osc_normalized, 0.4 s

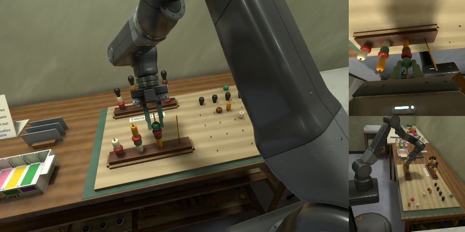R 483 210 146, -50 5 -87, -10 -100 0, 27. Base. Camera 16 243 533, 77 -16 -61, -27 -96 -9

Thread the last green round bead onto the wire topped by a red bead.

[0.003, -0.001, -0.018, -0.002, 0.007, 0.000, 0.29, 0.000, 0.000, 0.000]
